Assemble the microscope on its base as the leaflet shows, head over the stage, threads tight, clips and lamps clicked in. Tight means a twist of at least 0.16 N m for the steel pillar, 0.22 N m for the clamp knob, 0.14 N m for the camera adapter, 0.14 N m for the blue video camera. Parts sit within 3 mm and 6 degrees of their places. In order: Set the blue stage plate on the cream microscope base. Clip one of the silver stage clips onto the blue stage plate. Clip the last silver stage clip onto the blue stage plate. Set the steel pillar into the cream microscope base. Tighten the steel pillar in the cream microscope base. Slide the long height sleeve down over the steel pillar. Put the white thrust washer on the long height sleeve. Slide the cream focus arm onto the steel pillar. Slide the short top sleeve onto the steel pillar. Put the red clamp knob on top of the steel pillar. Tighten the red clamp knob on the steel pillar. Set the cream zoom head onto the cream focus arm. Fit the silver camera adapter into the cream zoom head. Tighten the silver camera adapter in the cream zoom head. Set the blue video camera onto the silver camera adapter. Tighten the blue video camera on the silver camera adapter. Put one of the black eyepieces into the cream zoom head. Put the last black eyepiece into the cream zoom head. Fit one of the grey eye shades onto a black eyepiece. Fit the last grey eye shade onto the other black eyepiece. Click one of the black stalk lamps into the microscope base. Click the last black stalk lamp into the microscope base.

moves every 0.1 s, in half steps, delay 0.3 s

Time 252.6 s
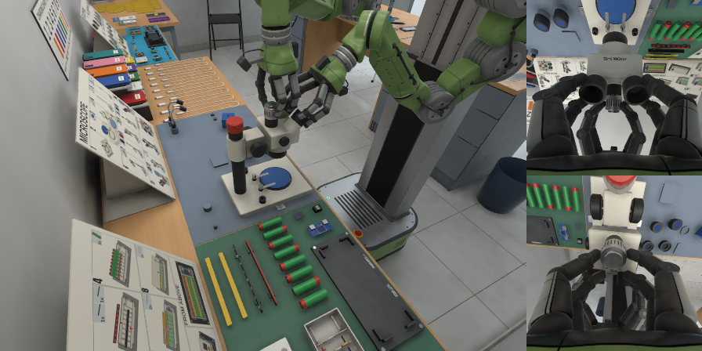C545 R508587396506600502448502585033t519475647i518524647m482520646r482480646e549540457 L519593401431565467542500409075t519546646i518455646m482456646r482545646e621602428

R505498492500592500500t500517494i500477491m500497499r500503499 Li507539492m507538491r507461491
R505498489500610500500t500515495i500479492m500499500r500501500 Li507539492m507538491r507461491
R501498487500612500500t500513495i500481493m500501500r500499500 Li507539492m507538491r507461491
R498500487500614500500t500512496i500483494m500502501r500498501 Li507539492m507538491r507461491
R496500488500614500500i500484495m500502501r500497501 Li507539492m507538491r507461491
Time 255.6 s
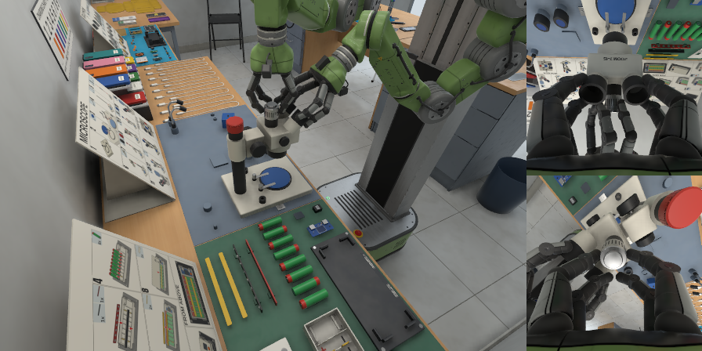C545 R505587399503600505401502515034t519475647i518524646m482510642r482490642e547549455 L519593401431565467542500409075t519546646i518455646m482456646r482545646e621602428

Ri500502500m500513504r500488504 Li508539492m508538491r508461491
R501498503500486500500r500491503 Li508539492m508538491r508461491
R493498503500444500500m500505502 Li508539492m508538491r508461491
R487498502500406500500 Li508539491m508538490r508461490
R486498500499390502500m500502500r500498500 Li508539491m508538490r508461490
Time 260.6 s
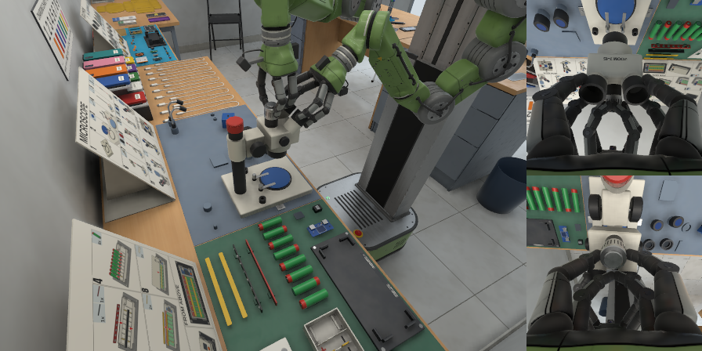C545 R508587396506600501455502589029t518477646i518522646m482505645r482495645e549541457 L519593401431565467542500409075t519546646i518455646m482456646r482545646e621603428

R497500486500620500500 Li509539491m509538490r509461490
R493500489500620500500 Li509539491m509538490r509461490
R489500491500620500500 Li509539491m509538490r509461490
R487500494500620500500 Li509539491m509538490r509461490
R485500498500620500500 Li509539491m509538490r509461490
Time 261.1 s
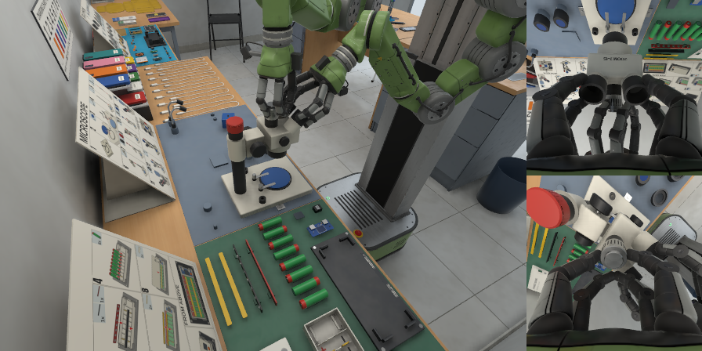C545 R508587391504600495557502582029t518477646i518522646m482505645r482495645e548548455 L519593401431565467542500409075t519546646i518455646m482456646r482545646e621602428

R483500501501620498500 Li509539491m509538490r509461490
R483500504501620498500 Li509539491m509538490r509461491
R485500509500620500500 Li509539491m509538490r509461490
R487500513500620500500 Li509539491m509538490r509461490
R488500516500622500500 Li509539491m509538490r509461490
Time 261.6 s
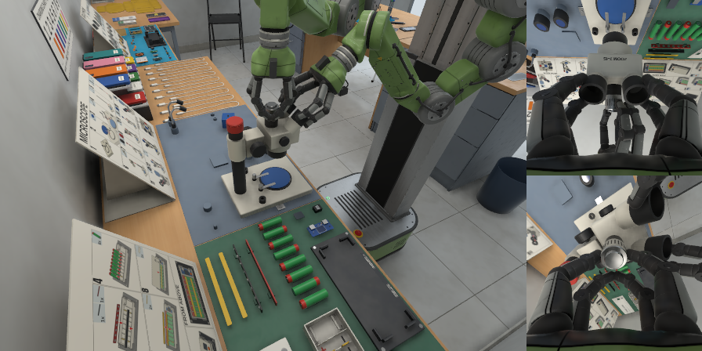C545 R504587390498600495599501486029t518478646i518523646m482505645r482495645e547551452 L519593401431565467542500409075t519546646i518455646m482456646r482545646e621602428

R491500518500620500500 Li509539491m509538490r509461491
R495500520500620500500 Li509539491m509538490r509461491
R498500522500620500500 Li509539491m509538490r509461490
R503500521500614500500 Li509539491m509538490r509461490
R504500517500590500500 Li509539491m509538490r509461490
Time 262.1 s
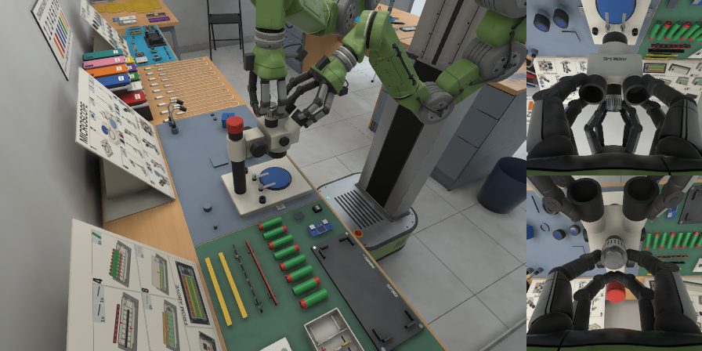C545 R500587393495600500532501405029t519478646i518522646m482505645r482495645e546550452 L519593401431565467542500409075t519546646i518455646m482456646r482545646e621603428

R506500513500568500500 Li509539491m509538490r509461491
R506500513500558500500 Li509539491m509538490r509461491
R505500510500548500500 Li509539491m509538490r509461490
R505500508500528500500 Li509539491m509538490r509461490
Li509539491m509538490r509461490
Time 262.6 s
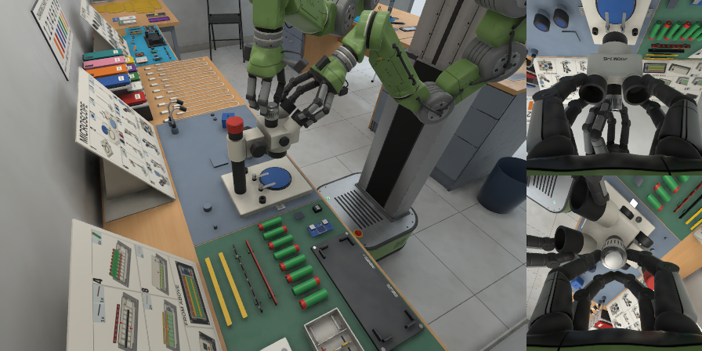C545 R500587396496600504450502413029t519477646i518522646m482505645r482495645e546551452 L519593401431565467542500409075t519546646i518455646m482456646r482545646e621603428

Rt500524490i501465483m500469479 Li509539491m509538490r509461491
Ri501465483 Li509539491m509538490r509461491
R502500504500504500500i501465484 Li509539491m509538490r509461490
R503500507500520500500i501465484 Li509539491m509538490r509461490
R506500509500534500500i501465484 Li509539491m509538490r509461490
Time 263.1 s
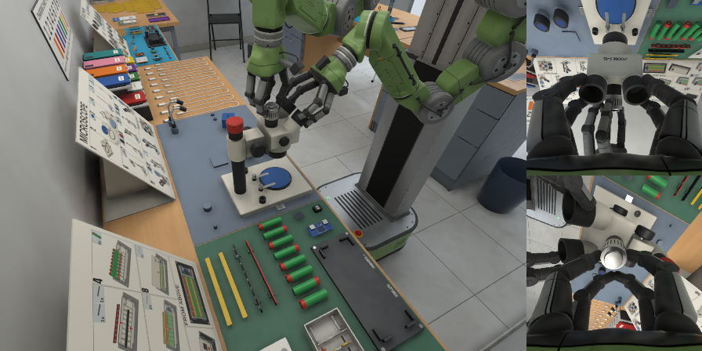C545 R501588397497600504436502423029t518477646i518522646m482505645r482495645e546551453 L519593401431565467542500409075t519546646i518455646m482456646r482545646e621603428

R506500509500540500500i501465484 Li509539491m509538490r509461491
R506500509500540500500i501465484 Li509539491m509538490r509461491
R506500509500542500500i501465484 Li509539491m509538490r509461490
R507500507500538500500i501465484 Li509539491m509538490r509461490
R506498506500522500500i501465484 Li509539491m509538490r509461490
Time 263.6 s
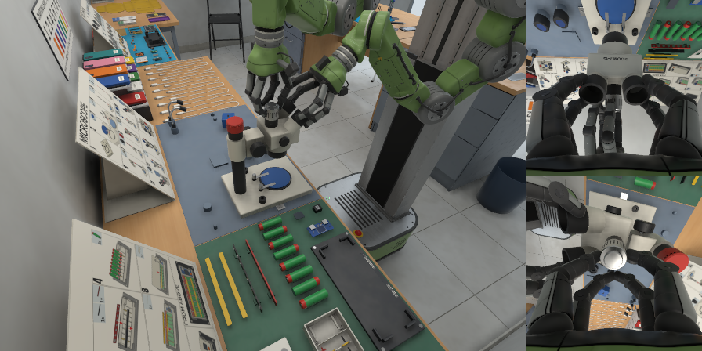C545 R502588397499600505419502441029t518477646i518522646m482505645r482495645e546551453 L519593401431565468542500409075t519546646i518455646m482456646r482545646e621603428

Ri501465484 Li509539491m509538490r509461491
R502500504i501465484 Li509539491m509538490r509461490
Ri501465484 Li509539491m509538490r509461490
Ri501465483 Li509539491m509538490r509461490
R502500504500506500500 Li509539491m509538490r509461491
R504500505500520500500 Li509539491m509538490r509461491
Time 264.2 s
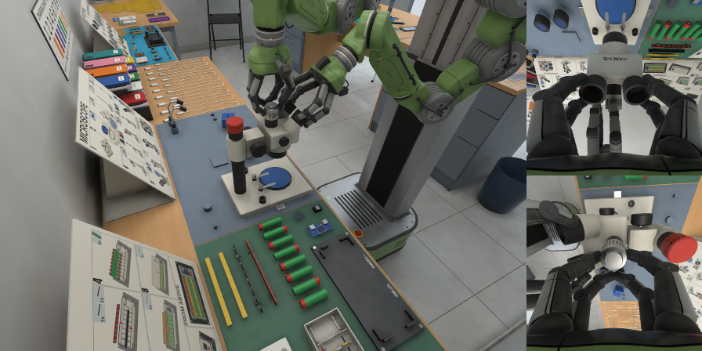C545 R502588398500600505409502458029t517477646i518522646m482505645r482495645e546550454 L519593401431565468542500409075t519546646i518455646m482456646r482545646e621603428

R506500506500530500500 Li509539491m509538490r509461490
R507500507500536500500 Li509539491m509538490r509461490
R507498507500532500500 Li509539491m509538490r509461490
R506498506501520498500 Li509539491m509538490r509461490
Li509539491m509538490r509461490
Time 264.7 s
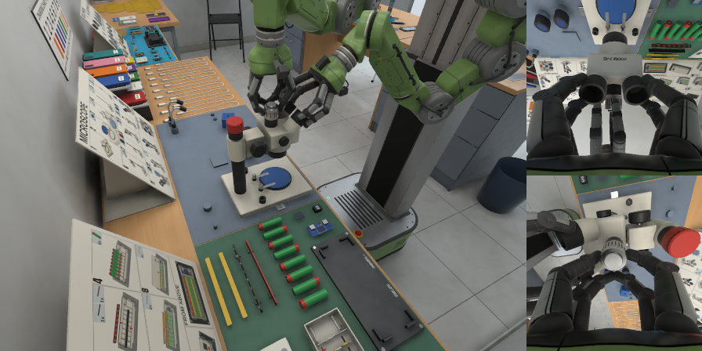C545 R503588398500600505404502471029t517477646i518522646m482505645r482495645e546550454 L519593401431565468542500409075t519546646i518455646m482456646r482545646e621603428

Li509539491m509538490r509461490
Li509539491m509538490r509461490
R504498505500506500500 Li509539491m509538490r509461490
R506498506500518500500 Li509539491m509538490r509461490
R506498506500530500500 Li509539491m509538490r509461490
R508498505500534500500 L501498503499498502500i509539491m509538490r509461490
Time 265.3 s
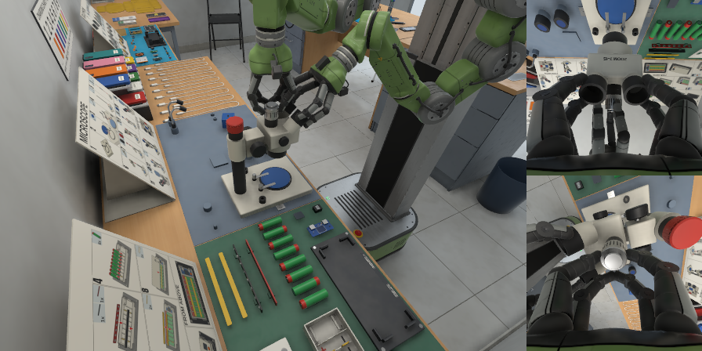C545 R504588398501600506402502482029t517477646i518522646m482505645r482495645e546549454 L519593401431565468542500409075t519546646i518455646m482456646r482545646e621603428

R508498505500532500500 Li509539491m509538490r509461490
R506498506500520500500 Li509539491m509538490r509461491
L502498501i509539491m509538490r509461491
R503500507 Li509539491m509538490r509461490
Li509539491m509538490r509461490
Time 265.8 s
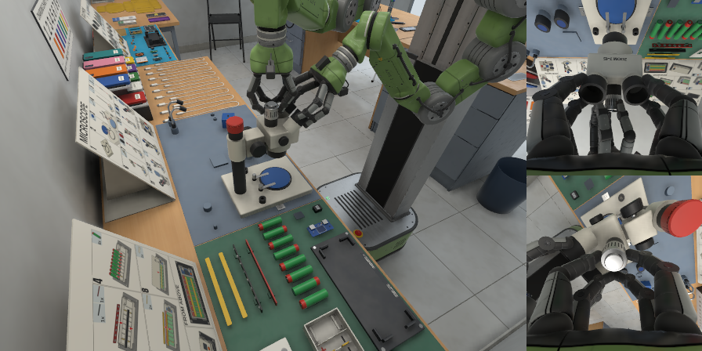C545 R504587398502600505400502504028t518478646i518522646m482505645r482495645e547549454 L519593401430564468541500409075t519546646i518455646m482456646r482545646e621603428

Li509539491m509538490r509461490
Rt501516494i500476491m500479488r500521488 Li509539491m509538490r509461490
Rt500504499i500494499m500495498r500505498 Li509539491m509538490r509461490
Rt500499500i500501500m500501500r500499500 Li509539491m509538490r509461490
Rt500498500i500501500m500501500r500499500 Li509539491m509538490r509461490
Rt500498500i500501500m500501500r500499500 Li509539491m509538490r509461491
Rt500498500i500501500m500502500r500498500 Li509539491m509538490r509461491
Rt500493500i500506500m500509500r500491500 Li509539491m509538490r509461490
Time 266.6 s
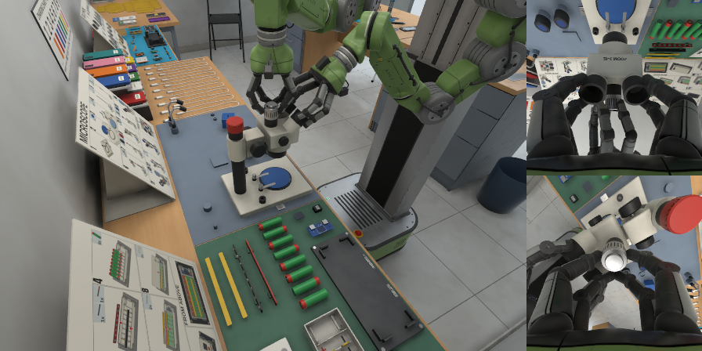C545 R505588398503600505400502507031t518477646i518524647m482506646r482494646e547549454 L519593401430564468541500409075t519546646i518455646m482456646r482545646e621603428

Rt500491500i500509500m500518500r500482501 Li509539491m509538490r509461490
Rt501494500i500506500m500519500r500481501 Li509539491m509538490r509461491
Rt501499500i500502500 Li509539491m509538490r509461491
R502490504t501503500i500498500 Li509539491m509538490r509461490
R502472504t500504500i500497500 Li509539491m509538490r509461490
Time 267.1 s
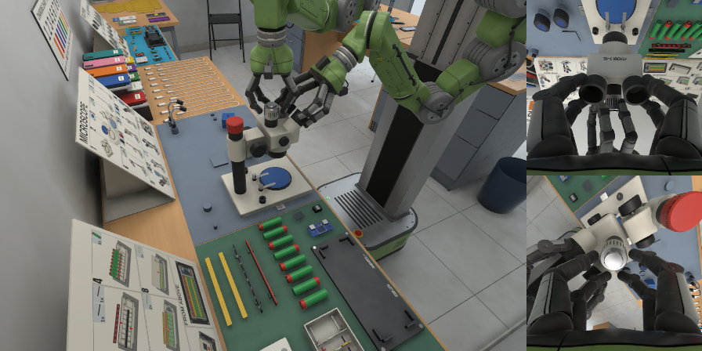C545 R505588399503600505400502507045t518469646i518530647m482515646r482485646e547549455 L519593401431564468542500409075t519546646i518455646m482456646r482545646e621603428

R501454503500498500500t500497500i500503500m500507500r500493500 Li509539491m509538490r509461491
R499454502500494500500t500490500i500510500m500512500r500488500 Li509539491m509538490r509461491
R495460508498482499500t500490500m500511500r500489500 Li509539491m509538490r509461490
R481470523498454499500 Li509539491m509538490r509461490
R466480540497428498500 Li509539491m509538490r509461491
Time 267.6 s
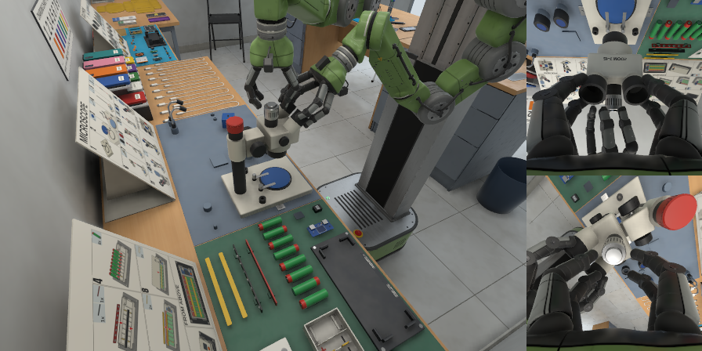C545 R504583398503600505400502506046t519469646i518531647m482530646r482470647e547544454 L519593401431564468542500409075t519546646i518455646m482456646r482545646e621603428

R454494559495410497500 Li509539491m509538490r509461491
R450506573496402495500e482488548 Li509539491m509538490r509461491e498502499
R452518581498398496500 Li509539491m509538490r509461490
R454526585497398498500 Li509539491m509538490r509461490
R459536588497396498500e490534555 Li509539491m509538490r509461491
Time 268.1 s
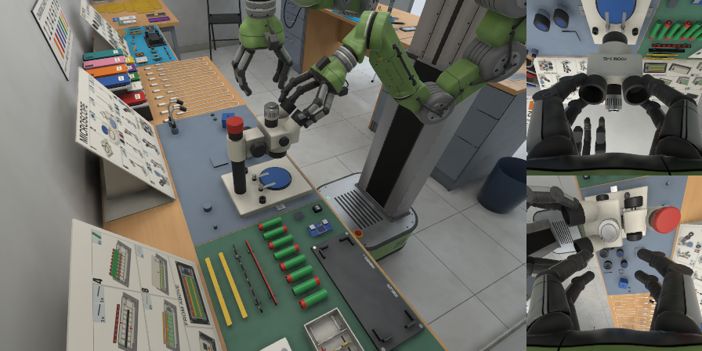C545 R497576405502600504409503459065t519459646i518541647m482540646r482460647e544537459 L519593401431564468542500409075t519546646i518455646m482456646r482545646e621603428

R462542592498396499500e489546552 Li509539491m509538490r509461491
R465548591498398499500e492548551 Li509539491m509538490r509461491e503496499
R465552594498400499500e493544552 Li509539491m509538490r509461490
R469554591498402499500e494538551 Li509539491m509538490r509461490
R469560591500404500500e496542547 Li509539491m509538490r509461491
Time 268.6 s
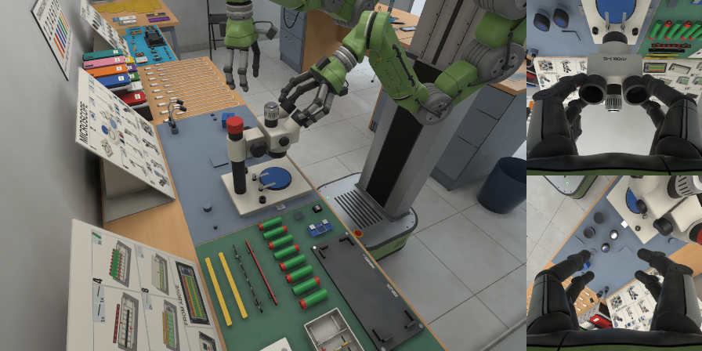C545 R485585427501600502480502402066t519459646i518541647m482540646r482459647e541543474 L519593401431564467542500409075t519546646i518455646m482456646r482545646e620604428

R467560588500408500500e493538545 Li509539491m509538490r509461491e500498500
R468564586500412500500 Li509539491m509538490r509461491
R468568581500414500500e494538541 Li509539491m509538490r509461491
R470576575499418502500e489544536 Li509539491m509538490r509461491e500498500
R470582566499424502500 Li509539491m509538490r509461490
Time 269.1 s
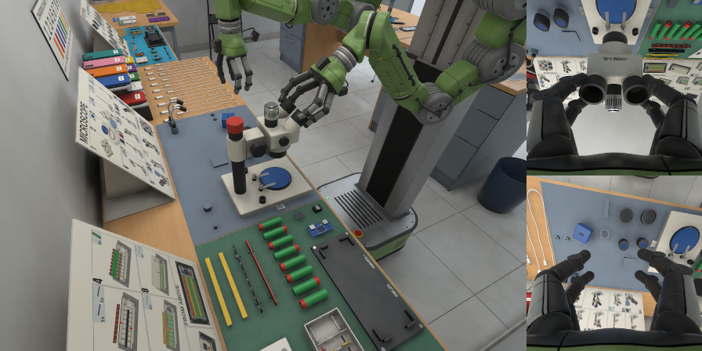C545 R476600452501600501564500424066t519459646i518541647m482540646r482459647e541554488 L519593401431564467542500409075t519546646i518455646m482456646r482545646e621603428

R473586554499432502500 Li509539491m509538490r509461491
R481592538499444502500 Li509539491m509538490r509461491
R489584521499458502500 Li509539491m509538490r509461491
R497564508499476502500 Li509539491m509538490r509461491
R502538501 Li509539491m509538490r509461491
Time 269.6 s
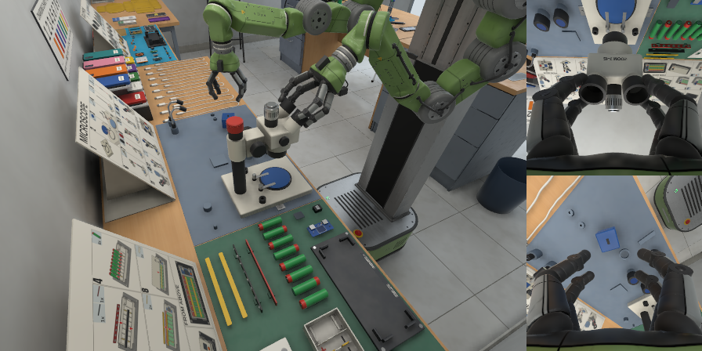C545 R467621470501600500599499486066t519459646i518541647m482540646r482459647e539564498 L519593401431564467542500409075t519546646i518455646m482456646r482545646e621602428

R503518499 Li509539491m509538490r509461491
R503506499 Li509539491m509538490r509461491
Li509539491m509538490r509461491
Li509539491m509538490r509461491
Li509539491m509538490r509461491
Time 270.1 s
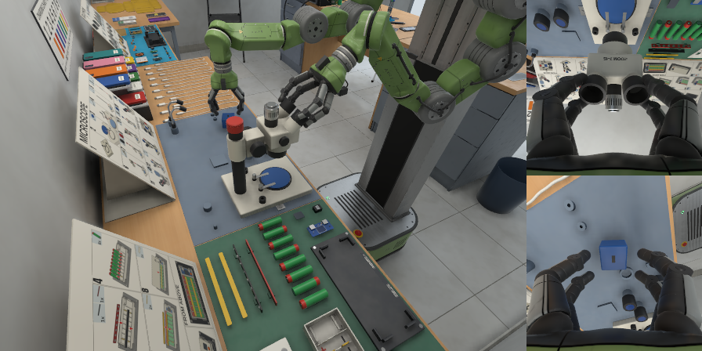C545 R465636473501600499600499506066t519459646i518541647m482540646r482459647e538570499 L519593401431564467542500409075t519546646i518455646m482456646r482545646e621602428

Li509539491m509538490r509461491
Li509539491m509538490r509461491
Li509539491m509538490r509461491
Li509539491m509538490r509461491
Li509539491m509538490r509461491
R503500499 Li509539491m509538490r509461491
Li509539491m509538490r509461491
R503498499 Li509539491m509538490r509461491
Li509539491m509538490r509461491
R503498499 Li509539491m509538490r509461491
Li509539491m509538490r509461491
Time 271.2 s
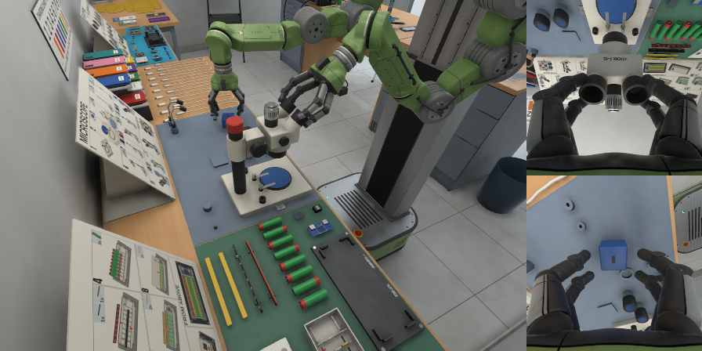C545 R465636473501600499600499506066t519459646i518541647m482540646r482459647e538571499 L519593401431564467542500409075t519546646i518455646m482456646r482545646e621602428

R503498499500496500500 Li509539491m509538490r509461491
R502498501500494500500 Li509539491m509538490r509461491
R502498501500492500500 Li509539491m509538490r509461491
R502498501500492500500 Li509539491m509538490r509461491
R503498499500492500500 Li509539491m509538490r509461491
R503498499500492500500 Li509539491m509538490r509461491
R502498501500492500500 Li509539491m509538490r509461491
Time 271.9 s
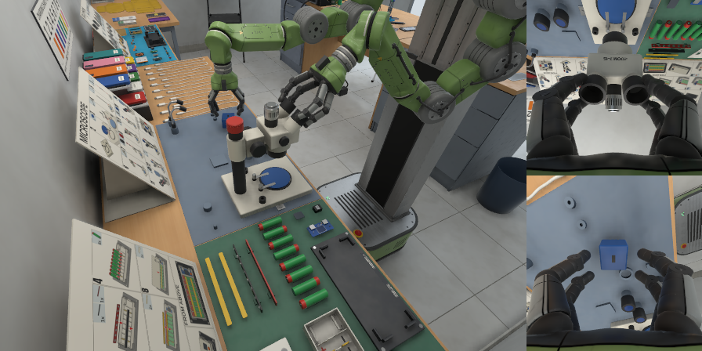C545 R465636473501600500600499509066t519459646i518541647m482540646r482459647e538571499 L519593401431564467542500409075t519546646i518455646m482456646r482545646e621602428

R502498501499492502500 Li509539491m509538490r509461491
R502500501499492502500 Li509539491m509538490r509461491
R503500502502492501500 Li509539491m509538490r509461491
R503500502502492501500 Li509539491m509538490r509461491
R503498499500492500500 Li509539491m509538490r509461491
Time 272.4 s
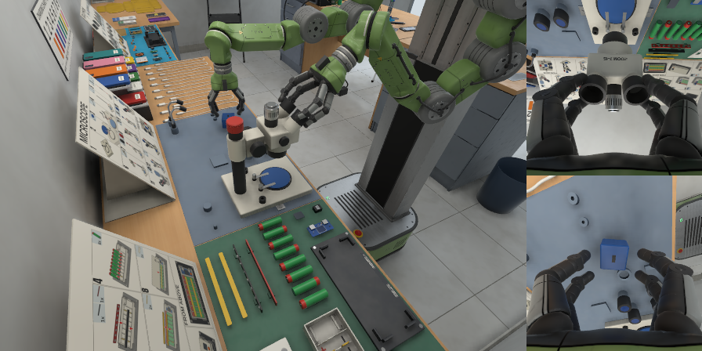C545 R465636472501600499599499517066t519459646i518541647m482540646r482459647e538570499 L519593401431564467542500409075t519546646i518455646m482456646r482545646e621602428

R503498499500492500500 Li509539491m509538490r509461491
R502498501500490500500 Li509539491m509538490r509461491
R502500501500488500500 Li509539491m509538490r509461491
R502500501500484500500e497504498 Li509539491m509538490r509461491
R503500499500480500500 Li509539491m509538490r509461491
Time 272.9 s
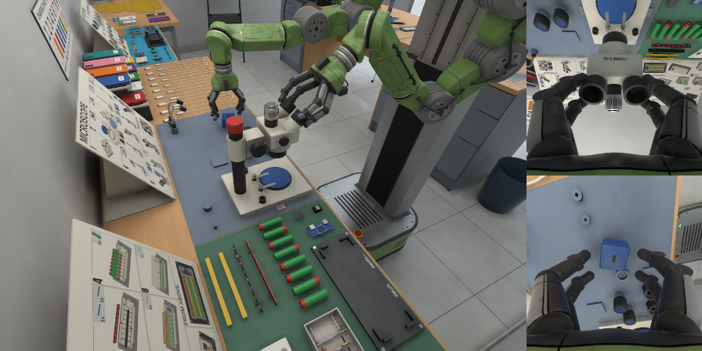C545 R465636472500600500597500524066t519459646i518541647m482540646r482459647e538570499 L519593401431564467542500409075t519546646i518455646m482456646r482545646e621602428

R503500499500476500500 Li509539491m509538490r509461491
R503498499500474500500 Li509539491m509538490r509461491
R503500502500472500500 Li509539491m509538490r509461491
R502500501499472502500 Li509539492m509538490r509461491
R502500501499474502500 Li509539492m509538490r509461491
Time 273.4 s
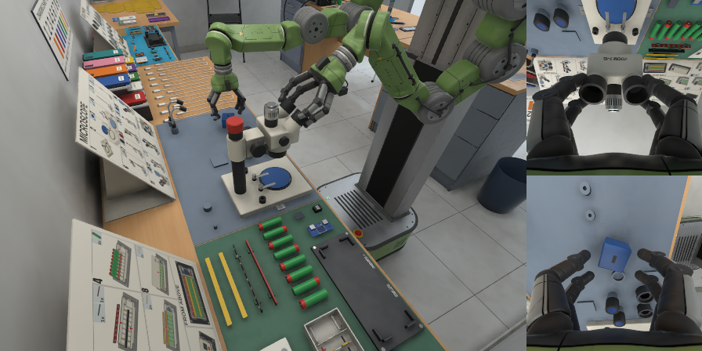C545 R465637472501600500592499540066t519459646i518541647m482540646r482459647e538571499 L519593401431564467542500409075t519546646i518455646m482456646r482545646e621603428

R502500501500474500500 Li509539491m509538490r509461491
R502500501500472500500 Li509539491m509538490r509461491
R503500499500472500500e497506498 Li509539491m509538490r509461491e500498500
R503498499500474500500 Li509539492m509538490r509461491
R503500499500474500500e498510499 Li509539492m509538490r509461491e500498500
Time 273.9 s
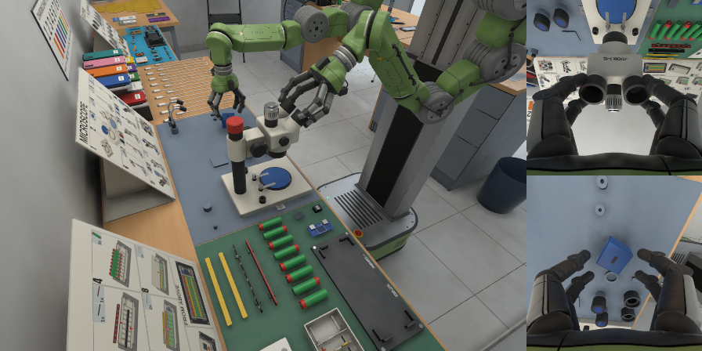C545 R465637473500600500579500561066t519459646i518541647m482540646r482459647e538570499 L519593401431564467542500409075t519546646i518455646m482456646r482545646e621603428

R502500501500472500500 Li509539491m509538490r509461491
R502500501500472500500 Li509539491m509538490r509461491
R502498501499474502500 Li509539491m509538490r509461491
R502500501500474500500 Li509539492m509538490r509461491
R502500501500474500500 Li509539492m509538490r509461491
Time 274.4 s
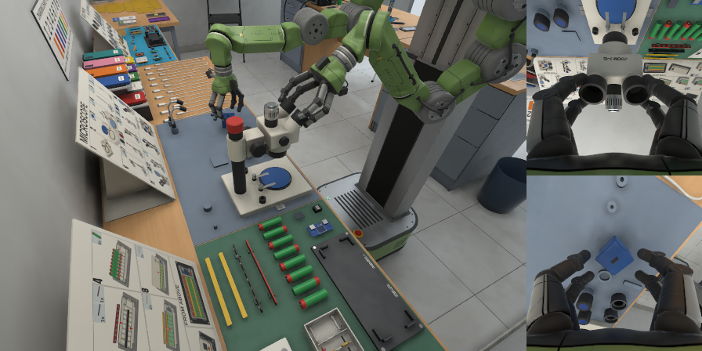C545 R466638472501600500561499579066t519459646i518541647m482540646r482459647e538572499 L519593401431564467542500409075t519546646i518455646m482456646r482545646e621602428

R502500501500472500500 Li509539491m509538490r509461491
R502500501500472500500 Li509539491m509538490r509461491
R502500501500474500500 Li509539491m509538490r509461491
R503500499499474502500 Li510539492m509538490r509461491
R503500499499472502500 Li510539492m509538490r509461491
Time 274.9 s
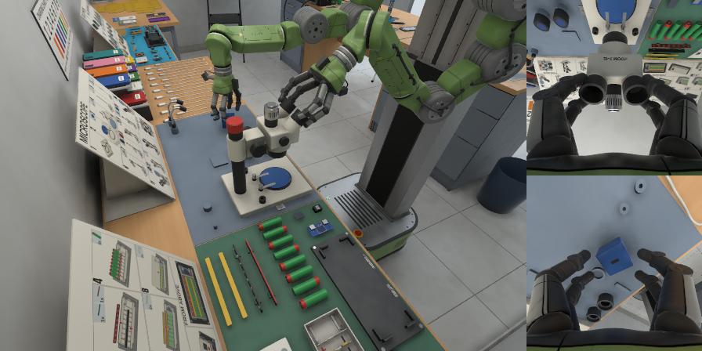C545 R465638473501600500539500592066t519459646i518541647m482540646r482459647e538571499 L519593401431564467542500409075t519546646i518455646m482456646r482545646e621602428

R502500501500472500500 Li510539491m509538490r509461491
R502500501500474500500 Li510539491m509538490r509461491
R502500501500474500500 Li510539492m509538490r509461491
R503502502500474500500 Li510539492m509538490r509461491
R502506501500478500500 Li510539491m509538490r509461491
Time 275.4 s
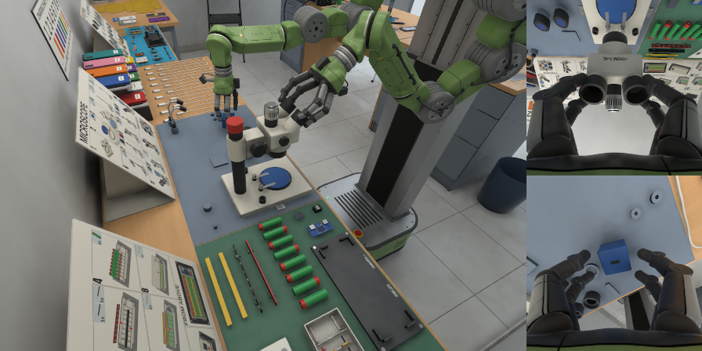C545 R465639472500600500515500599066t519459646i518541647m482540646r482459647e538570499 L519593401431564467542500409075t519546646i518455646m482456646r482545646e621602428

R502516501500486500500 Li510539491m509538490r509461491
R503526499 Li510539492m509538490r509461491
R503522499 Li510539492m509538490r509461491
Li510539492m509538490r509461491
Li510539491m509538490r510461491
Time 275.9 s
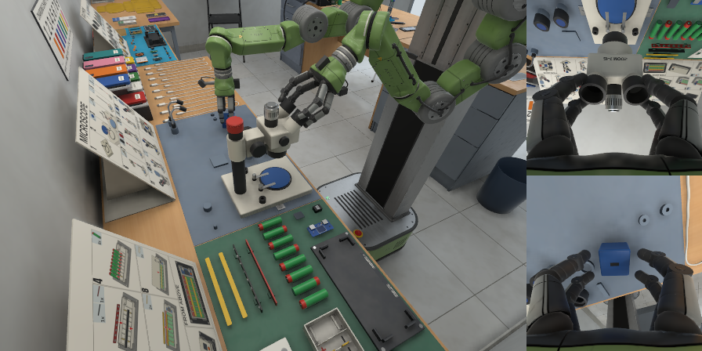C545 R465641473501600500494500600066t519459646i518541647m482540646r482459647e537570499 L519593401431564467542500409075t519546646i518455646m482456646r482545646e621602428

Rt500501500i500499500m500499501r500501500 Li510539491m509538490r510461491
Rt500505500i500495500m500495501r500505500 Li510539492m509538490r510461491
Li510539492m509538490r510461491
Rt500505500i500495500m500495500r500505500 Li510539492m509538490r510461491
Rt500505500i500495500m500495500r500505500 Li510539491m509538490r510461491
Rt500505500i500495500m500495500r500505500 Li510539491m509538490r510461491
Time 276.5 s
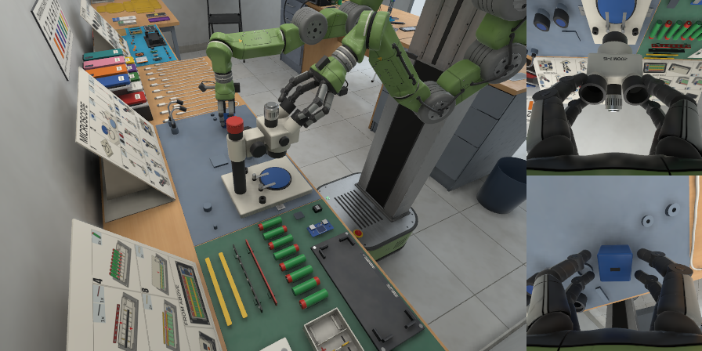C545 R465644472501600500494500600063t519461646i518540647m482539647r482461647e537571498 L519593401431564467542500409075t519546646i518455646m482456646r482545646e621602428

Rt500505500i500495500m500495500r500505500 Li510539492m509538490r510461491
Rt500505500i500495500m500494500r500505500 Li510539492m509538490r510461491
Rt500505500i500495500m500499500r500505500 Li510539492m509538490r510461491
Rt500501499i500498499m500497499r500502499 Li510539491m509538490r510461491
Rt500510497i500484496m500483495r500515496 Li510539491m509538490r510461491
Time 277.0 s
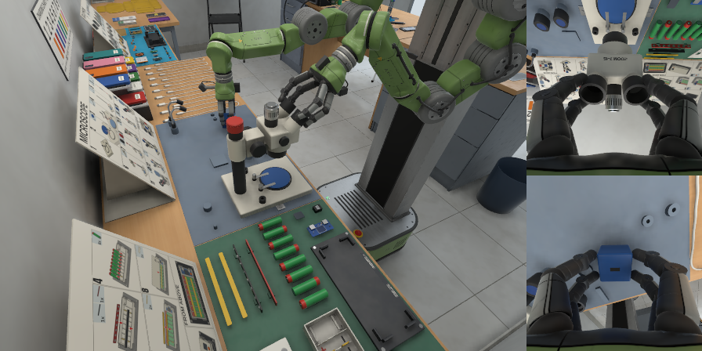C545 R465644473501600500494500600047t519469646i518532647m482532647r482468647e537571498 L519593401431564467542500409075t519546646i518455646m482456646r482545646e621602428

Rt500518494i500472491m500471490r500527491 Li510539492m509538490r510461491
Rt500524492i500466487m500465487r500534487 Li510539492m509538490r510461491
Rm500467487r500533487 Li510539492m509538490r510461491
Ri500468488 Li510539491m509538490r510461491
Li510539491m509538490r510461491
Li510539492m509538490r510461491
Li510539492m509538490r510461491
R502484501 Li510539492m510538490r510461491
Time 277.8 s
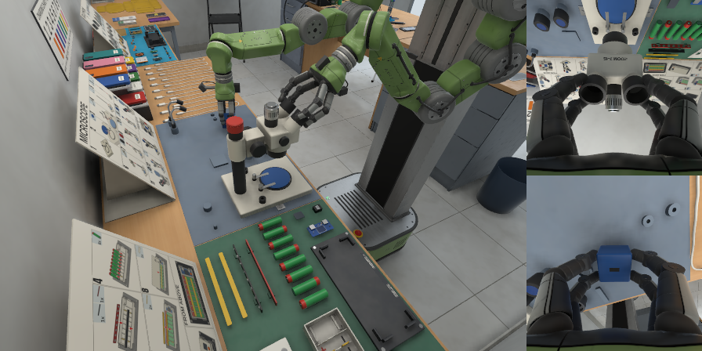C545 R465644472501600500494500600042t519472646i518529646m482529646r482471646e537571498 L519593401431564467542500409075t519546646i518455646m482456646r482545646e621602428

R502466501 Li510539491m510538490r510461491
R504440498e503490499 Li510539491m510538490r510461491e500498500
R507418493500498500500e505482496 Li510539492m510538490r510461491
R513404482500496500500e505476492 Li510539492m510538490r510461491
R521400470500496500500e504466486 Li510539492m510538490r510461491e497502501
R528404459500496500500 Li510539491m510538490r510461491
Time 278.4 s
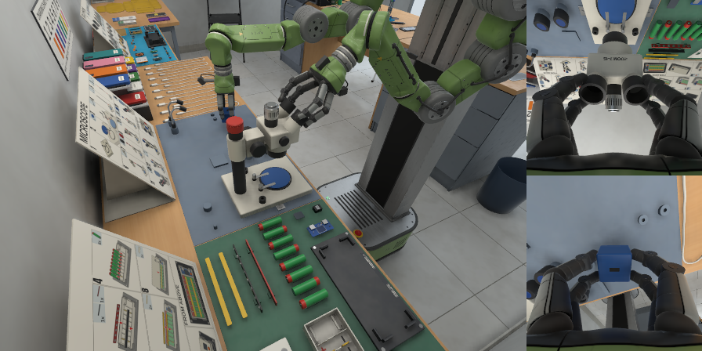C545 R465635472500600500494500600042t519472646i518529646m482529646r482471646e538570499 L519593401431564467543500409075t519546646i518455646m482456646r482545646e621602428

R533406447501494498500 Li510539491m510538490r510461491
R538416434501492498500 Li510539492m510538490r510461491
R541424427501490498500e507464462 Li510539492m510538490r510461491
R542434420501490498500e506468459 Li510539492m510538490r510461491
R541438415500488500500e502466454 Li510539491m510538490r510461491
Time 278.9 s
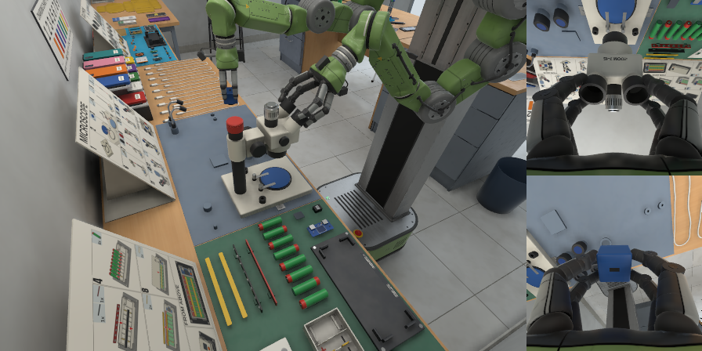C545 R471611462500600500489500599042t519472646i518529646m482529646r482471646e541561495 L519593401431564467543500409075t519546646i518455646m482456646r482545646e622602428

R541442412500488500500e500464451 Li510539491m510538490r510461491
R541444412500488500500e499468448 Li510539492m510538490r510461491
R539442414498486499500 Li510539492m510538490r510461491
R538442416498486499500 Li510539492m510538490r510461491
R538442416500488500500e501456446 Li510539491m510538490r510461491
